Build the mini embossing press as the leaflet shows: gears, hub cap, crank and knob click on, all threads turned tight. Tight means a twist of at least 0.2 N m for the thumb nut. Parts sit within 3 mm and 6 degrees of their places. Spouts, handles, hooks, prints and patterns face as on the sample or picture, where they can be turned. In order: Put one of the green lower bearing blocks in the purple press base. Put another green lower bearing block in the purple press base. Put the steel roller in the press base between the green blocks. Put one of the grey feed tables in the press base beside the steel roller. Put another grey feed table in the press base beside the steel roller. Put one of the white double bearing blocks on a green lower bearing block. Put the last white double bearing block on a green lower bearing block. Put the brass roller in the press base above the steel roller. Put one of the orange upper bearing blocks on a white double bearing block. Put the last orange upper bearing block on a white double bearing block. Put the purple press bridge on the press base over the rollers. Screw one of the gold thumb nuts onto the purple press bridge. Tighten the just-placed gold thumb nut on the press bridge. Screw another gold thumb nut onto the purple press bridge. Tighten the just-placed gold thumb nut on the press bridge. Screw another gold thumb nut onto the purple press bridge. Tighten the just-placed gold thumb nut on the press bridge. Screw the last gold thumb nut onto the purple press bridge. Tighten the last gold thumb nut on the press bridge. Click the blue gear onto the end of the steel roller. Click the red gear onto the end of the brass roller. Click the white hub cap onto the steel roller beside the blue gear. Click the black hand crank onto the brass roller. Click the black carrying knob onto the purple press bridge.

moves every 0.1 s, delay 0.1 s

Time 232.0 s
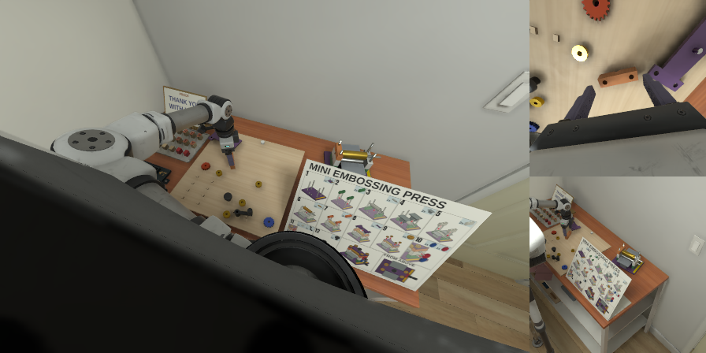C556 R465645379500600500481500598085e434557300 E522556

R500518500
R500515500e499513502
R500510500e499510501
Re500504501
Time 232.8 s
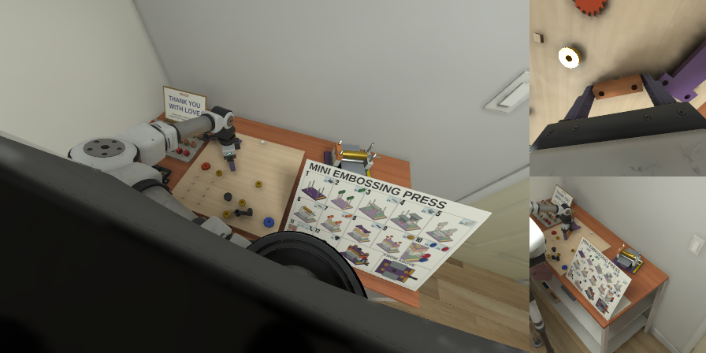C556 R465654379500600500480500598085e434562301 E522556

hold
hold
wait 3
R501492500
R504484500
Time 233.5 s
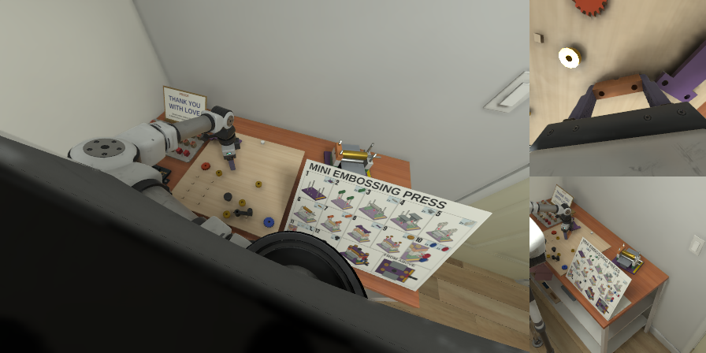C556 R465653379500600500480500598075e434562301 E522556

R514474499500501500500
R526468499500502500500
R537465499500503500500
R542466499500503500500
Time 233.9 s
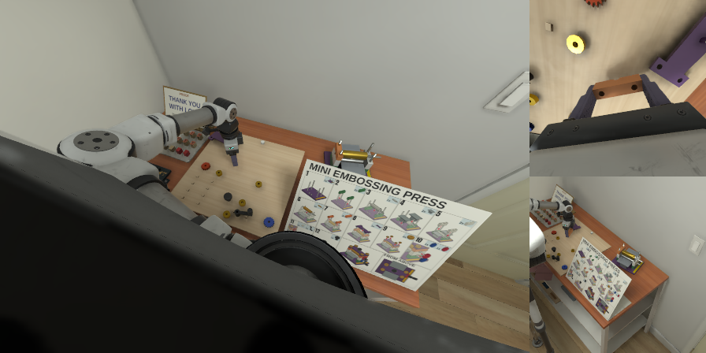C556 R471644378500600501481499598075e435556301 E522556

R546470498500503499500
R549474498500503499500
R551478497499503500500
R552482498499503500500
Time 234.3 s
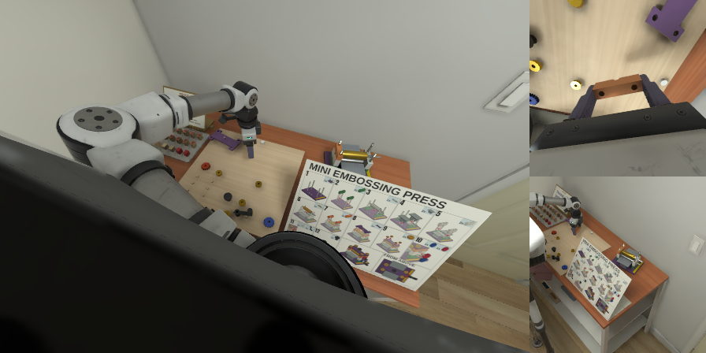C556 R489631378500600501486499599075e440549306 E522556

R554486498500504500500
R554490497500504500500
R555491497500504500500
R555492498500503499500
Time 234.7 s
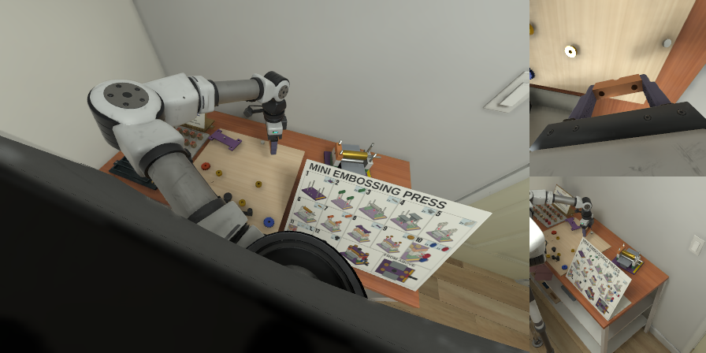C556 R511625377500600500491500600075e450545315 E522556

R555492498500504499500e530501523
R555493498500504500500e532502523
R555494498501504500500
R555495498501503500500
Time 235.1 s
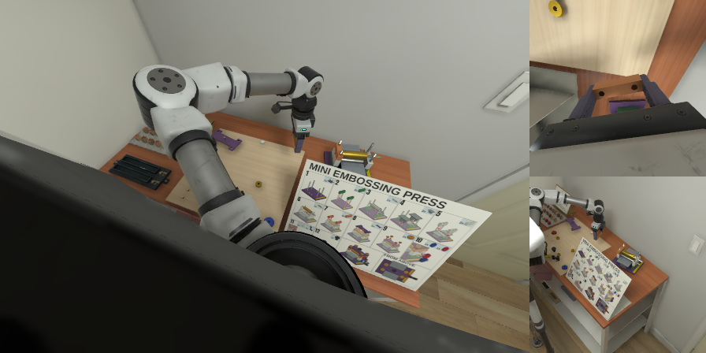C556 R534622376500600500496500600075e463544325 E522556

R555495497500503499500
R555496497500504499500
R555497498500504500500
R555497498500504500500
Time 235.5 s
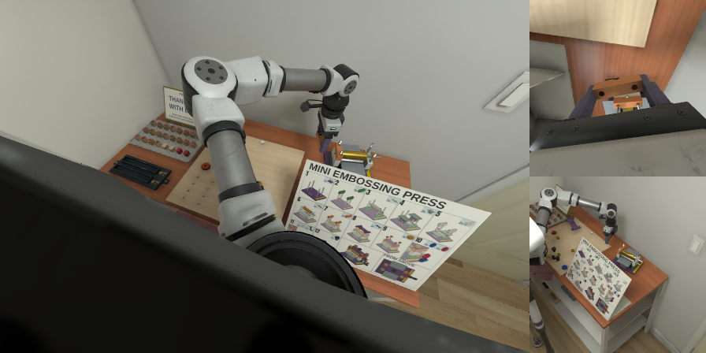C556 R557620375501600500501500600075e479545333 E522556

R555497497500504500500
R555498497501504500500
R556499497501503500500
R555500498501503500500
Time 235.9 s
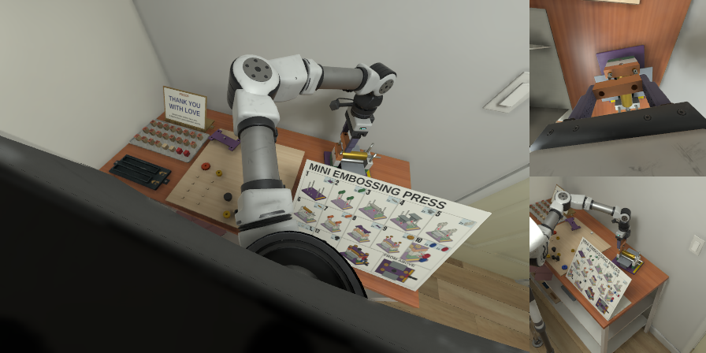C556 R580619374500600500507500600075e499547338 E522556

R552502498500503499500
R546504498500503499500
R533504498
R521503499501501500500
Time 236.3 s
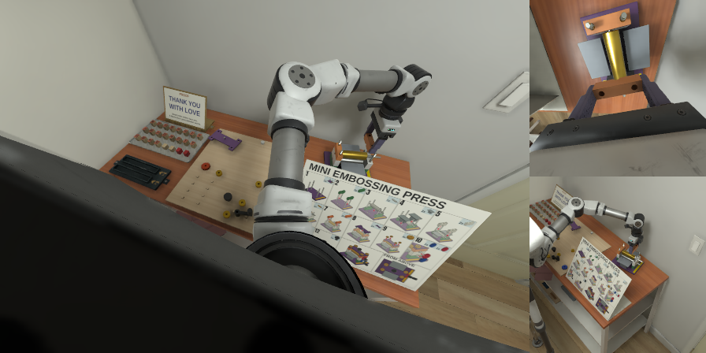C556 R601620373501600500511500599075e518551339 E522556

R510501500
hold
hold
R500500500
